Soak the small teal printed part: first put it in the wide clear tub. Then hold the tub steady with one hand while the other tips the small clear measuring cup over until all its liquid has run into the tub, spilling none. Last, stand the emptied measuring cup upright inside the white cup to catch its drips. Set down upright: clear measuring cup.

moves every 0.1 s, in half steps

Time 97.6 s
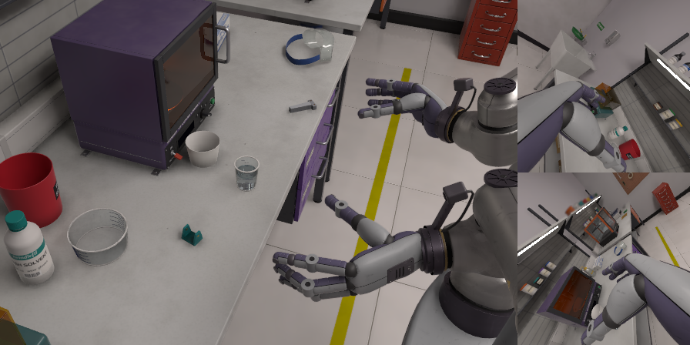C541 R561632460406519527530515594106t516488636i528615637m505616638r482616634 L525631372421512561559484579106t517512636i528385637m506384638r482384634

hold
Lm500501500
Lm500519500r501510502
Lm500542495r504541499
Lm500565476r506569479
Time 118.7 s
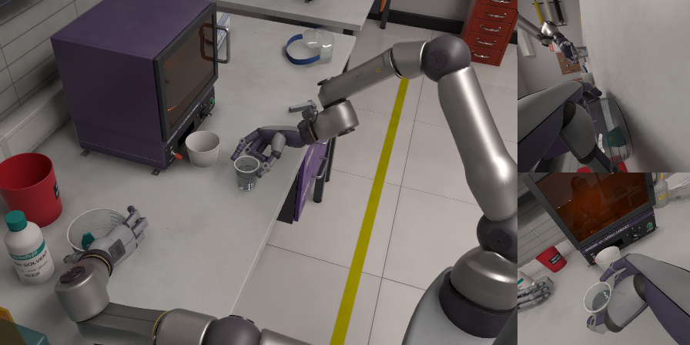C541 R504702492439549438434511574041t517508637i526594639m505537598r489530588 L425711436442547567425500434106t517529626i530369627m505368627r481368623

Lm500499500
hold
Rt500502500 Lt500497502i500502502m500503502r500502502
Rt500508500i500494500 Lt500491505i499508506m500509506r501508506
Rt500511500i499490500 Lt500488507i499512508m500513508r501512508
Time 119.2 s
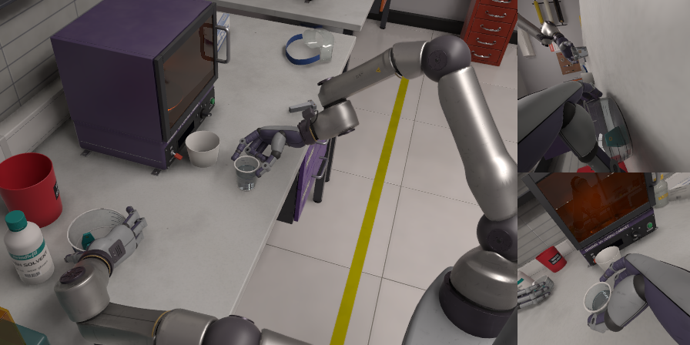C541 R504702492439549438434511574035t517513637i526591639m505537598r489530588 L425711436442547566425500434106t517524629i530373630m506373631r481372627

Rt500510500 Li499513508m500512507r501512508
Rt500499500i500498500 Lt500495503i499507505m500505503r501507504
Rt500502499i500496499m500499499r500500499 Lt500499501i499505503m500504503r500505503
Rt500508499i499490498m500498495r500499495 Lt500496503m500503502r500499499
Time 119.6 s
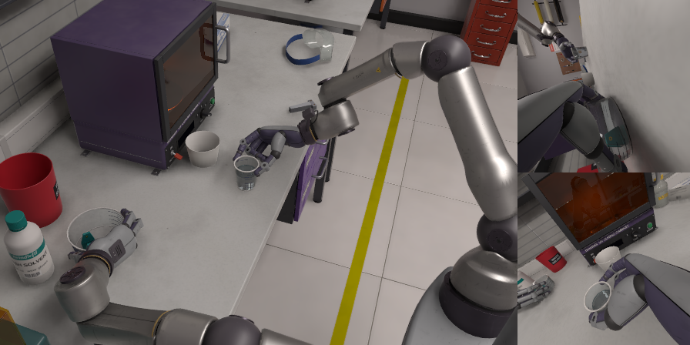C541 R504702492439549438434511574030t516515637i526586638m506536598r489530587 L425711436442547566425500434106t517517633i529383637m505382637r482382633

Rt501513499i499488498 Lt500498500i500503501m500501500r500501500
Rt501512499m500498495r500499495 Lt500492502i500505502m500501500r500502500
Rt502515498i499486498m500498495r500499495 Lt500488502i499508502m500503499r500502500
Rm500498495r500499495 Li500508502m500503500r500501500
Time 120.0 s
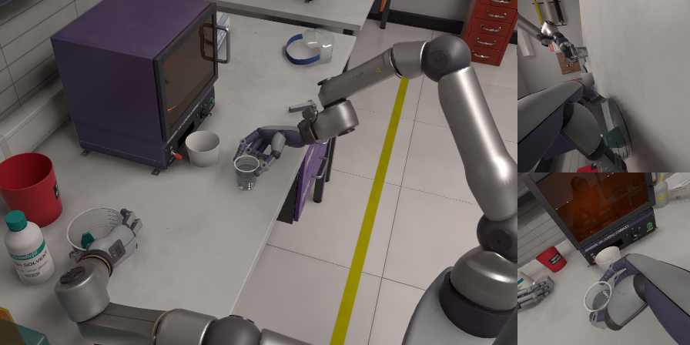C541 R504702492439549438434511574026t516517637i526585638m505534591r489529581 L425711436442547566425500434106t517514634i528386637m506384637r482382632

Rm500498495r500499495 Lt500489502
Rm500499495r500499495 Lt500488503i500508502m500504501
Rm500499495r500499495 Lt500489503
Rm500499495r500500495
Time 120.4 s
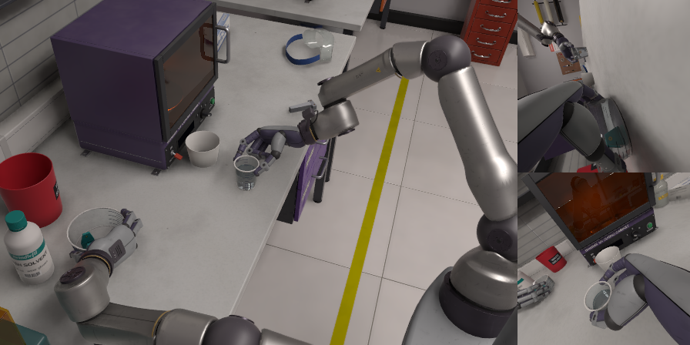C541 R504702492439549438434511574025t516517637i526586638m506532586r489528575 L425711436442547566425500434106t516513635i528386637m506384637r482381632

Rm500499495r500500495
R500490500
R497478499t502513498m500500496
R492466496 Lt500491502i500506502m500503501
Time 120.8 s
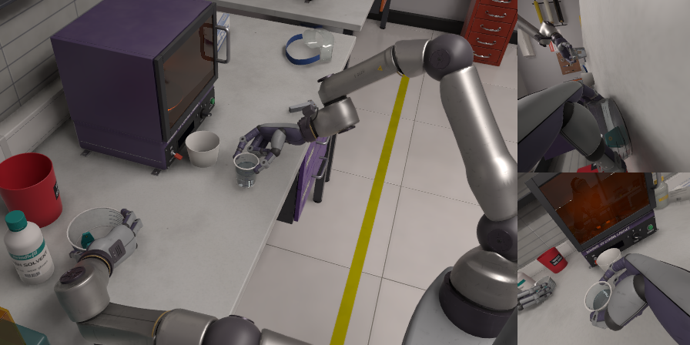C541 R504700492439549438434511574025t516517637i526586638m506531580r489528570 L425711436442547566425500434106t516513635i528386637m506384637r482382632

R487458494 Li500506502
R482448491 Lt500495501i500504501m500502500r500499500
R476440487 Lt500497501i500503501m500501500
R468434482 Lt500499500
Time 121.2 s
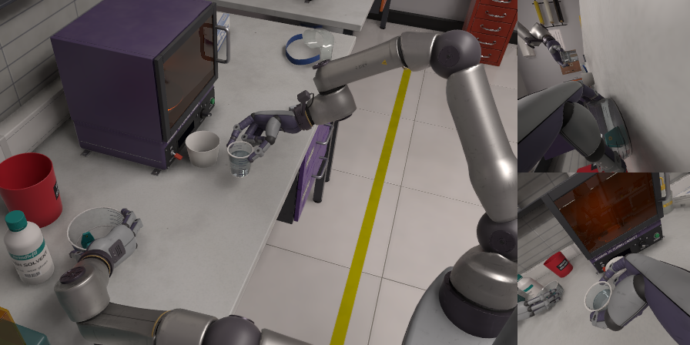C541 R499688490439549438434511574025t516517637i526586638m505531579r489528570 L425711436442547566425500434106t516514635i528385637m505384637r482380632

R463428479 Lt501500500i500502501
R458430477 Lm500500501
R455434475 Lt500499500
R453436474501502502500 Lt500496501i500504501m500501500r500501500
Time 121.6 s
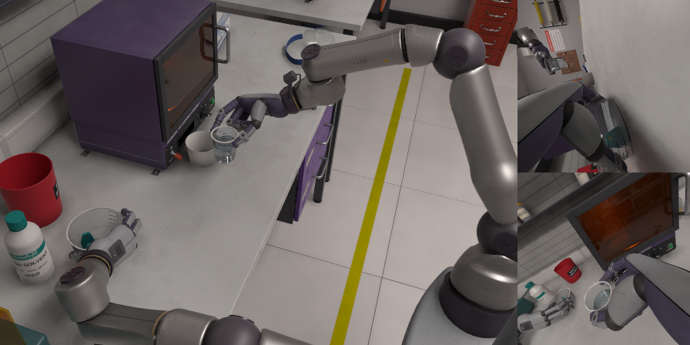C541 R490673484439549438434511574025t516517637i526586638m506531579r489528570 L425711436442547566425500434106t517514634i528385637m506383638r482380632

R453440474 Lt500491502i500506502m500503500
R448442472 Lt500488503i500508502m500504500r500502500
R444448469 Li500508502r500501500
R439450466
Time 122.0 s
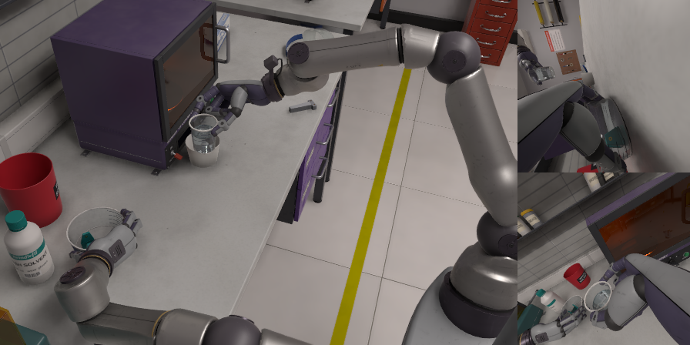C541 R480662479438549438434510574025t516517637i526586638m505531579r489528570 L425711436442547566425500434106t516513635i528387638m506385637r482382632

R434456464500502500500 Lt500492502i500505502m500502501r500499500
R429466461 Lt500495501i500503501m500501500
R424476459502502499500 Lt500497501i500502501m500501500r500499500
R425490461506502500500 Lt500499500m500501500
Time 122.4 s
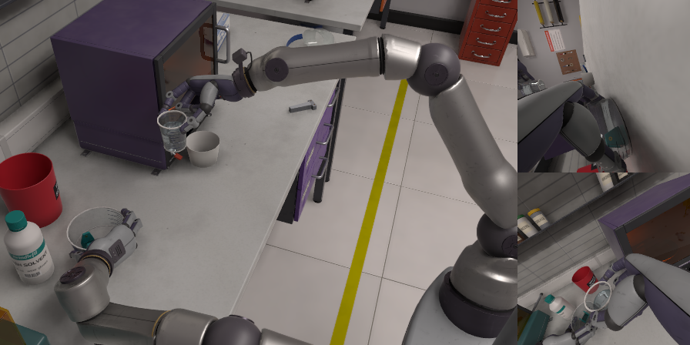C541 R463654470438550439434510575025t516517637i526586638m505531579r489528570 L425711436442547566425500434106t516514635i528385637m505384637r482380632

R429502459512502498500 Lt499500500i500502501m500501500
R436514463516502498500
R444518467518502498500t504513499 Lt500498501i500502501
R446524468518500498500 Lt500493502i500504501m500502500
